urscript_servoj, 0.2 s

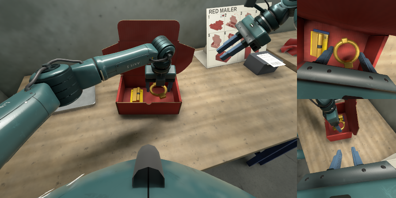R joints 71 44 -42 68 98 -98 -70, 567 -266 1003, 8 61 -78, 99 0 10, 30. L joints 76 0 -80 63 -116 87 -118, 549 -43 844, 18 0 -98, 1 -100 0, 79. Torso joints 340. Base. Head 0 48. Camera 109 0 1266, 67 0 -74, 0 -100 0
servoj([1.2317, 0.7653, -0.7391, 1.1838, 1.7146, -1.7045, -1.2170]) # right
rq_move(184) # right
servoj([1.3280, 0.0063, -1.4026, 1.1079, -2.0216, 1.5226, -2.0593]) # left
rq_move(71) # left
set_torso([0.340])
set_base([0.000, 0.000, 0.0000])
set_head([-0.0006, 0.8367])

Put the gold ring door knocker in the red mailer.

servoj([1.2311, 0.7661, -0.7387, 1.1852, 1.7150, -1.7042, -1.2167]) # right
servoj([1.2830, -0.0032, -1.4349, 1.0764, -2.0484, 1.4627, -2.0635]) # left
rq_move(87) # left
set_head([0.0003, 0.8355])
